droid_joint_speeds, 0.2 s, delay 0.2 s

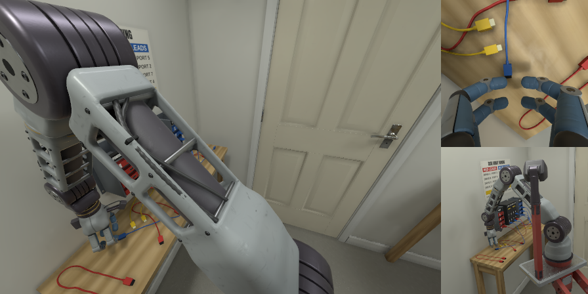R joints -26 39 107 -3 36 -142, 761 225 862, -2 -4 -100, -99 17 1, 20, tips 19 -18 131, 18 18 131, -18 18 131, -18 -18 130. Torso joints 419. Base. Camera 277 132 1414, 65 -56 -51, -65 -76 0

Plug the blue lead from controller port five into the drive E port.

[0.01, 0.01, -0.01, 0.05, 0.01, -0.04, 0.84, 0.000, 0.000, 0.000, 0.000, 0.000, 0.000, 0.000, 0.000, 0.000, 0.000, 0.000, 0.000, 0.000, 0.000, 0.000, 0.00]
